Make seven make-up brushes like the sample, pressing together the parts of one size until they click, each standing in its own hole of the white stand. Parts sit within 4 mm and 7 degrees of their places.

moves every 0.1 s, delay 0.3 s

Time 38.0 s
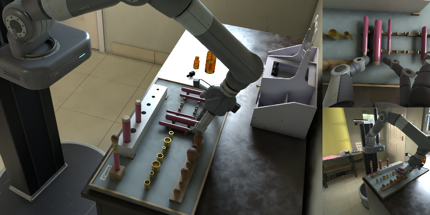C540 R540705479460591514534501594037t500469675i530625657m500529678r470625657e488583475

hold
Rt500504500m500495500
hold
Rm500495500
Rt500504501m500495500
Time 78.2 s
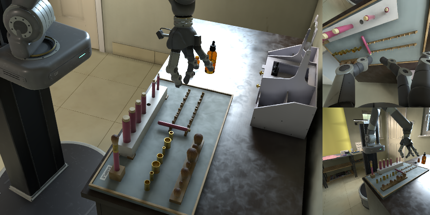C540 R526674497502597474563519576019t500477676i530622659m500520678r470625657e452540502

R500537467518489519500e540545461
R500536471516490516500e537547469
R500532478512492513500
R500523487507495508500
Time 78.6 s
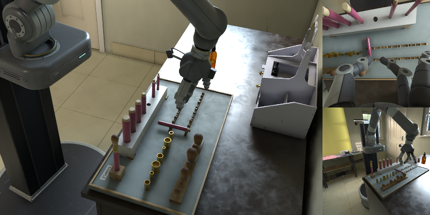C540 R526688483476597500544511589019t500477676i530622659m500520678r470625657e466553482

R500514494503498503500
R500506499
hold
hold
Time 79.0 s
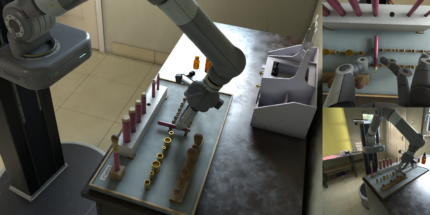C540 R526700475459590512534503594019t500477676i530622659m500520678r470625657e480573470

hold
hold
R500502499500499500500
R500505499
R500509499500499500500
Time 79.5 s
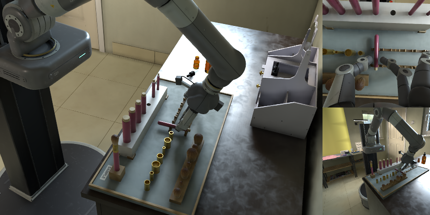C540 R526701475459591512534503594019t500477676i530622659m500520678r470625657e480573470

R500511500
R500509500
R500506500
hold
